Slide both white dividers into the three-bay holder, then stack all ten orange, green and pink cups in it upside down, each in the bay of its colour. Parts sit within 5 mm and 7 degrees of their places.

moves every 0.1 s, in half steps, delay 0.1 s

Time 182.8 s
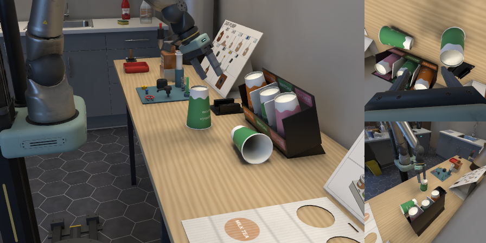C523 R526577526551585488446543572078e423479510

R526512455451464505500
R526528455450464509500
R525542455450466513500
R523548456450468515500
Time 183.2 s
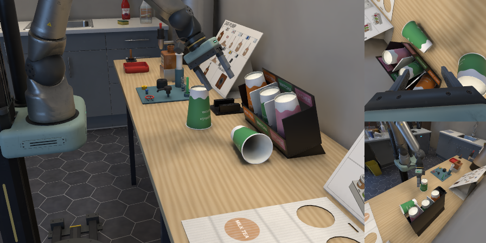C523 R532584514551580469425559528078e432483508

R523550456452468519500
R521552457453470523500e565540481
R521552459454472527500
R520548461457474530500
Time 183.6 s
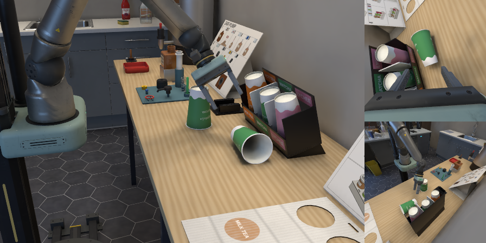C523 R536594506547576454413550494078e447491504

R515536469466480525500
R508524480478488516500
R503512490490494508500
R501504497497498503500
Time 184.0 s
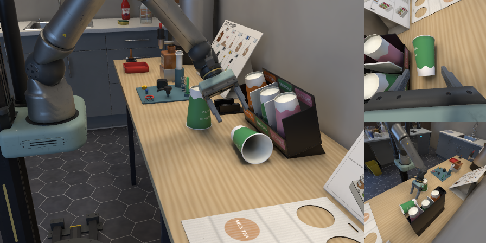C523 R539600501542572445409534476078e454497504

hold
hold
R506514494
R514528486
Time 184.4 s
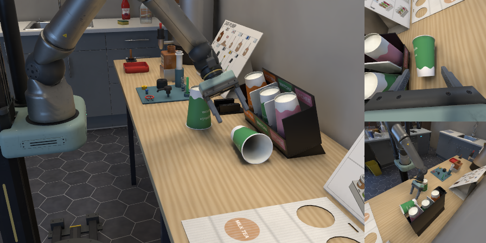C523 R539601500542572445409534476078e455498504

R520538484
R522542484
R522544479
R521544480e528534484
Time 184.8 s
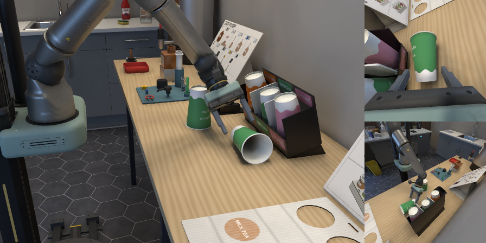C523 R545612496541573445409534476078e462504502

R518536485e522530484
R513528489
R508514493
R503506497
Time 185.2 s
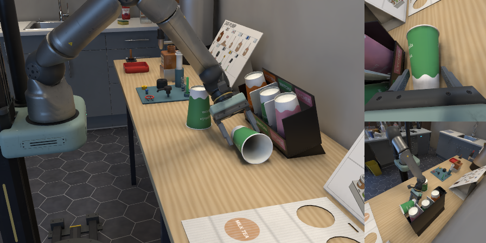C523 R547617494541573445409534476078e465510500

hold
hold
R500498500500500500487
hold
R500500500
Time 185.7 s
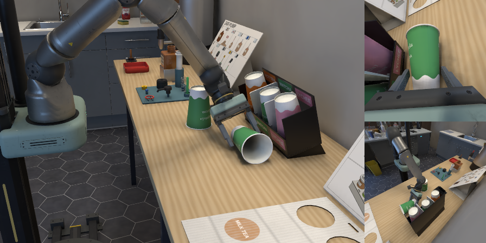C523 R547617494541573445409534476078e465510500

hold
hold
hold
R500500500500500500497
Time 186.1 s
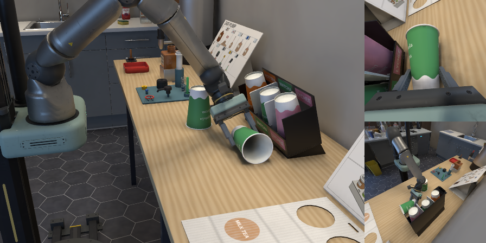C523 R547617494541573445409534476066e466510500

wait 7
R500500500500500500496
hold
hold
hold
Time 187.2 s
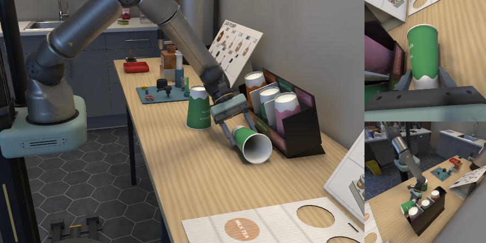C523 R547617494541573445409534476061e466510500

hold
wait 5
R491480499503500501500
R483458500504502505500
R487440500510506511500
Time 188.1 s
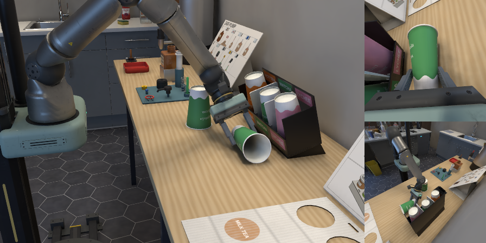C523 R545612493540574446408533477061e462506500

R498434505517510517500
R498428507520510521500e474482480
R500426511522508520500e477488476
R501428510524508519500e482494479
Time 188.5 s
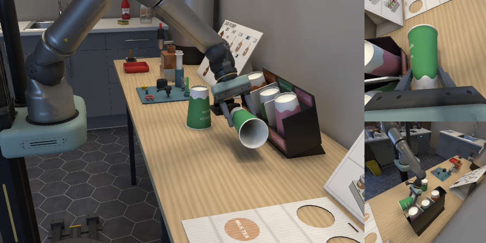C523 R545599495527584453404523486061e456501496

R500428513526510519500e488500479
R500432513532512518500
R501438515536512519500
R503446516538512518500
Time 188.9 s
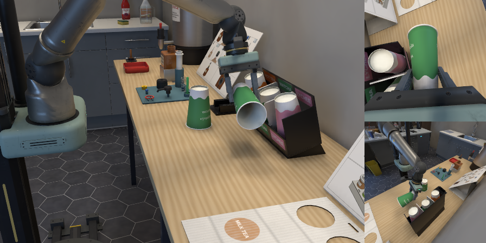C523 R545583498511595472401511498061e454502491

R504452518541512515500
R505458515542512511500
R505460515542512506500
R507462519543512502500
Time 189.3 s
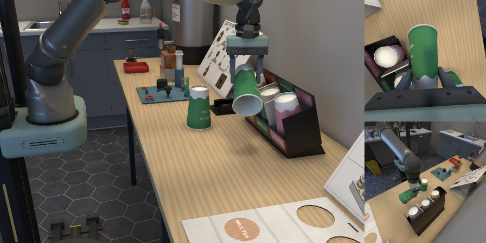C523 R546572502500600503400500508061e457508485

R509462518542512500500
R509462518543512495500
R510460518542512492500
R510460516541512490500e478516457
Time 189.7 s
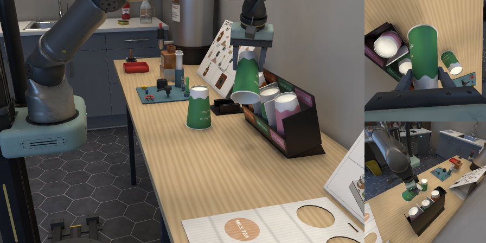C523 R547563506503594535401497517061e455511478

R512462515540512486500e475516452
R513462512538514482500
R514464514538514480500
R514476514536514477500
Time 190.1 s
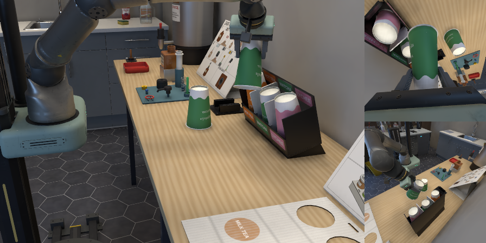C523 R550555509518578560404502527061e448514468

R513490512536516475500
R514506510533516474500
R514520510530516470500
R514528510527518469500
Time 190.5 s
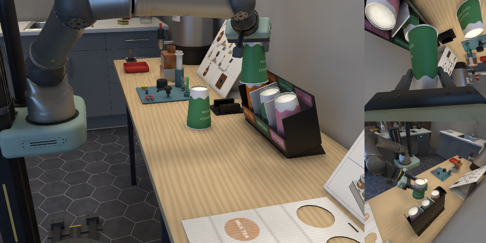C523 R554554512542551575410513541061e440521455

R515530507525518470500
R526526508517514477500
R535518509509508488500
R524510508502502495500
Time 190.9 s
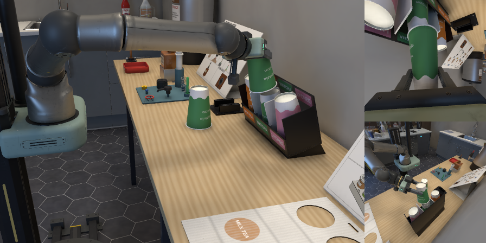C523 R558559513556533576417521552061e439533447

hold
hold
hold
hold
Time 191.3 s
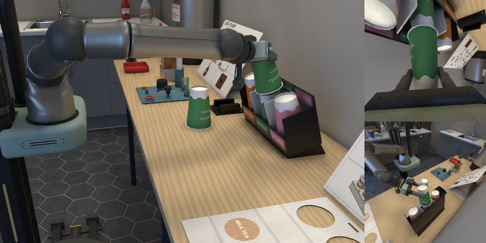C523 R560560514557532576418522553061e439534447

R505516502
R513534502498502501500
R520554503
R521564505498500501500
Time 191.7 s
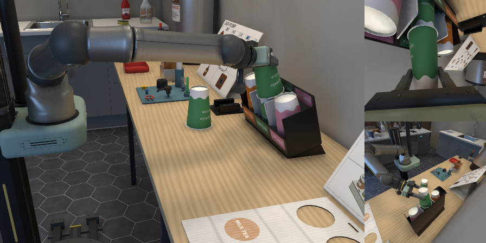C523 R563567515557533575418522553061e442538448

R522570503
R518562504
R514546504
R510528503
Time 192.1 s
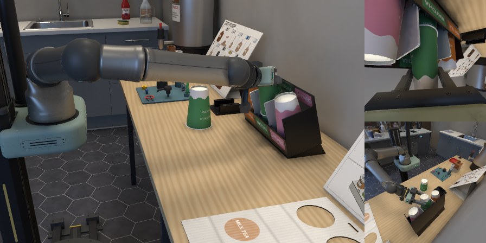C523 R567580516557533575418522553061e447547448

R504514501
R502506499500500500517
hold
hold
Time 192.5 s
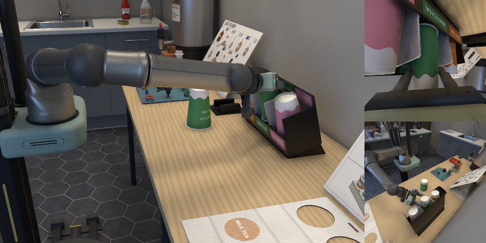C523 R568582516557533575418522553078e448548448

hold
hold
hold
hold
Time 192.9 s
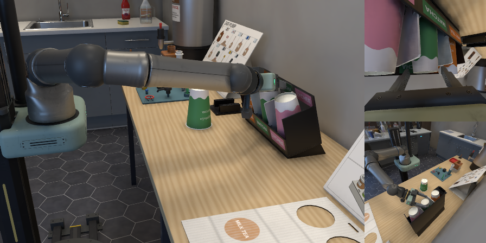C523 R568582516557533575418522553078e448548448

hold
hold
R488484489
R473468482498502501500
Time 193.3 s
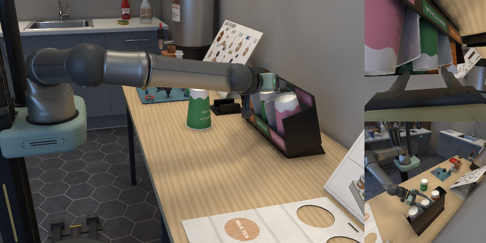C523 R567581515557533575418522553078e447547447

R451462492493510509500
R432470511486516520503
R421486530480522528500
R419504541478528535503
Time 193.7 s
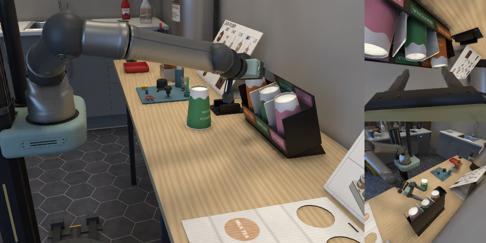C523 R550575518560551561423516562083e435523451

R417514548479530537500
R413518548480530539500
R413520548480530539500
R413520548480532539504
